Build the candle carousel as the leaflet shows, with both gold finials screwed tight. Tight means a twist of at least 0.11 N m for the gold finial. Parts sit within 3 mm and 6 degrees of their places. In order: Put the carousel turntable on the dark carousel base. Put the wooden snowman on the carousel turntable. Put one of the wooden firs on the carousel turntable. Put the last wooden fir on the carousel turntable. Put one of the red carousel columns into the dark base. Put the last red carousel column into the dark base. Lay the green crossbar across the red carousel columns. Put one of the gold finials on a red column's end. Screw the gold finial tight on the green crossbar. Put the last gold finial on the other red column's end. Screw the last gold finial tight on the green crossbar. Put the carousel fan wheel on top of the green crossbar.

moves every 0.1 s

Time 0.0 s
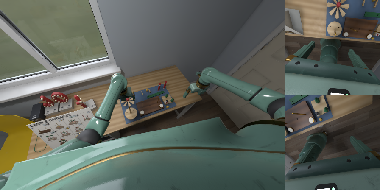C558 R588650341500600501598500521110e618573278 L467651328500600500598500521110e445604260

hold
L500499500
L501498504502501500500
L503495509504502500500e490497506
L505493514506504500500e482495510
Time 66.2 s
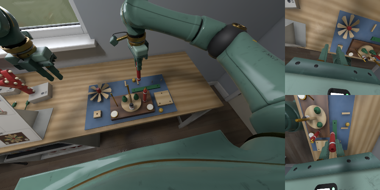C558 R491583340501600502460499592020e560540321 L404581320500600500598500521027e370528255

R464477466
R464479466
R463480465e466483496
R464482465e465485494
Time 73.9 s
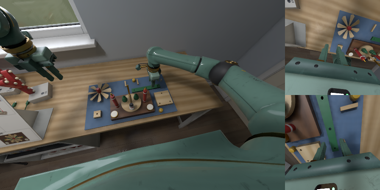C558 R513629351500600500478500598044e575567313 L404581320500600500598500521027e370528255

R501510499
hold
hold
hold
hold
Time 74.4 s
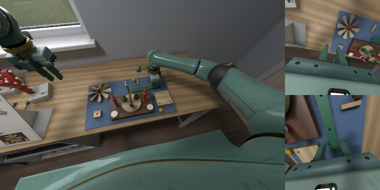C558 R513632351501600501478499598044e575569312 L404581320500600500598500521027e370528255

R500500500
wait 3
R500505500500500501500
R500512500
R501516500
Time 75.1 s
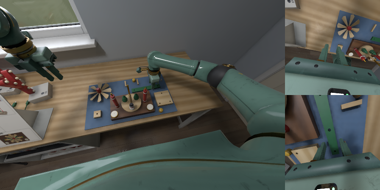C558 R513634351500600501478499598044e574570312 L404581320500600500598500521027e370528255

R501514500
R500511499
R500507499
R500503500
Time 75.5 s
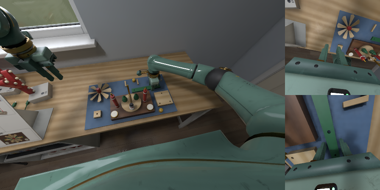C558 R513639351500600501478499598044e573572311 L404581320500600500598500521027e370528255

hold
hold
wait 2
R500500499500500500460
R500500499500500500460
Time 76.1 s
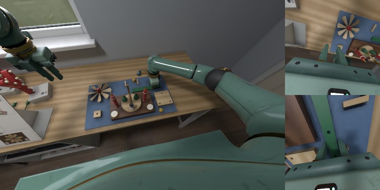C558 R513640351500600501479499598030e573573311 L404581320500600500598500521027e370528255

R500500499500500500465
hold
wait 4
R500491500
R500481499
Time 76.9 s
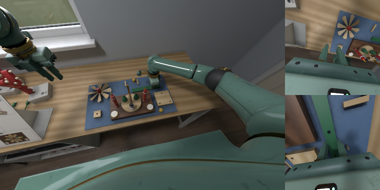C558 R513639351500600501478499598029e573572311 L404581320500600500598500521027e370528255

R496469497
R492461494
R487455490
R483453485
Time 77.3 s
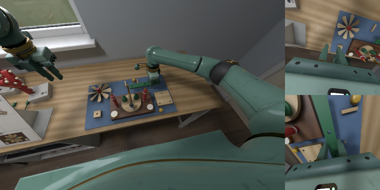C558 R510623349499600501479499598029e575565314 L404581320500600500598500521027e370528255

R482451483
R483451482
R484452481
R485452479
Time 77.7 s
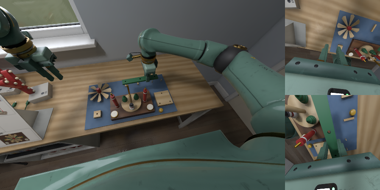C558 R503603341500600502478498598029e573553318 L404581320500600500598500521027e370528255

R485454475499501500500
R485457472
R484463468
R483471465
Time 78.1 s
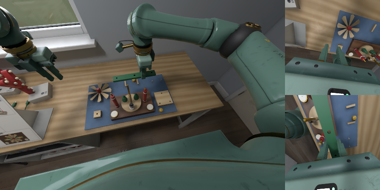C558 R497586330500600502479498598029e569539321 L404581320500600500598500521027e370528255

R484481467
R486490472
R490497481
R493501489
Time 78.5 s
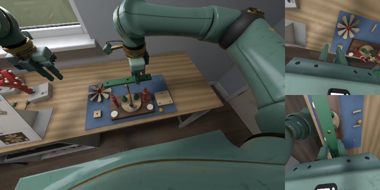C558 R491581318500600501479499598029e564533321 L404581320500600500598500521027e370528255

R497505494
R499507497
hold
R500501500
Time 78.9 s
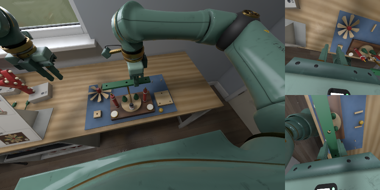C558 R490583317500600501479499598029e563535321 L404581320500600500598500521027e370528255

hold
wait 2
R501503500
R501507500e500509500
R501507500e500509500
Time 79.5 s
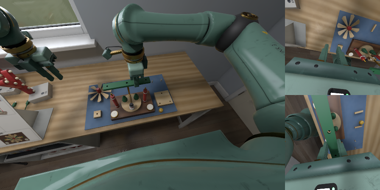C558 R490585317500600501479499598029e563537321 L404581320500600500598500521027e370528255

R500505500e500506500
R500504500
R500504499
hold
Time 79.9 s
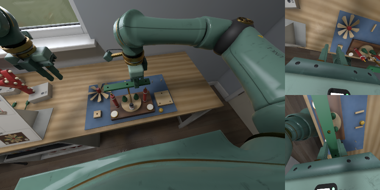C558 R490587317500600501479499598029e563539321 L404581320500600500598500521027e370528255

hold
hold
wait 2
R500505500
R500511500
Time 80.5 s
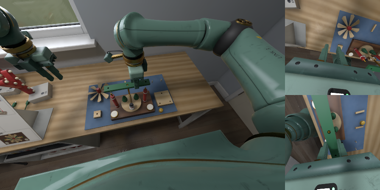C558 R490588317500600501479499598029e563539321 L404581320500600500598500521027e370528255

R500515499
R500515499
R500515499
R500514499
